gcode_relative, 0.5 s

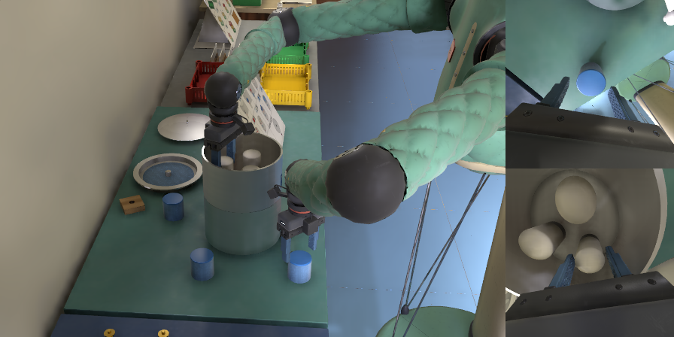R 713 63 216, 1 1 -100, 43 90 1, 57. L 514 234 82, 0 0 -100, -77 -64 0, 72. Base. Camera 550 1469 1058, 5 -85 -52, -100 -6 0

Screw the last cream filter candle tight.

T1 G91 G1 X-1.0 Y0.2 Z0.4 A-0.1 B0.0 C2.8 S36.4
